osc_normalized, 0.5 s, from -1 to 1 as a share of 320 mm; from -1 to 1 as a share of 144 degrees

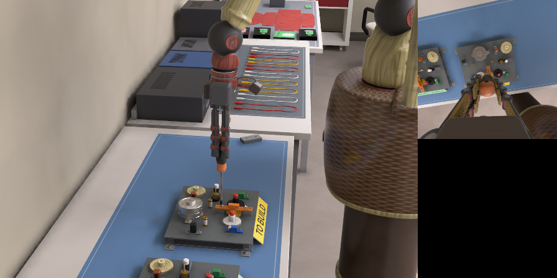R 405 359 220, 1 1 -100, 6 -100 -1, 31. Base. Camera -23 1661 847, 31 -86 -41, -94 -34 0

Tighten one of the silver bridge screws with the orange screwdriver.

[0.000, -0.005, -0.003, -0.001, 0.001, 0.442, 0.69, 0.000, 0.000, 0.000]
